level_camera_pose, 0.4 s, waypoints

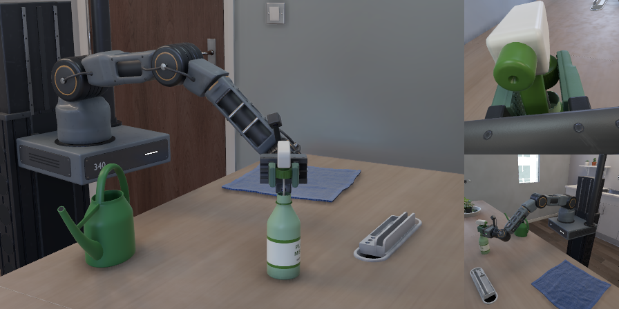R 95 364 1281, -6 -7 -100, -100 0 6, 31. Camera 567, 0 24 97, 100 1 0
R524591570494493400400500506031

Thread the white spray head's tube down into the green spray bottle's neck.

R524593570494493400400500506024
